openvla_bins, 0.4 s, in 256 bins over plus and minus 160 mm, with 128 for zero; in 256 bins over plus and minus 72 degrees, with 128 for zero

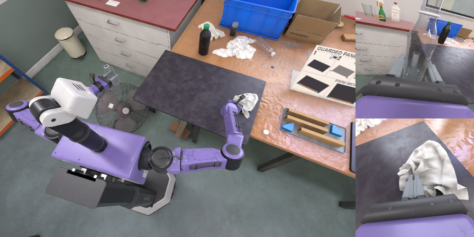R 407 -107 1117, 52 -30 80, 78 55 -31, 3. L -436 -300 1127, 55 -69 47, 83 48 -27, 50. Base. Camera 1823, -4 -44 -90

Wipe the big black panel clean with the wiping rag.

39 91 149 126 119 111 0 128 127 128 128 128 128 119 128 128 128
